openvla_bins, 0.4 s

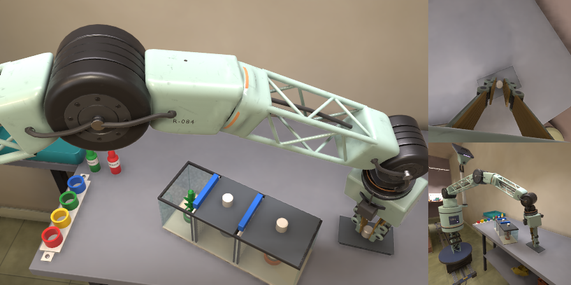R 358 197 941, 17 55 82, 71 51 -49, 22. Base. Camera 1653, 0 -69 -72

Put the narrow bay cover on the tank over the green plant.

127 106 108 128 123 119 19 128 128 128
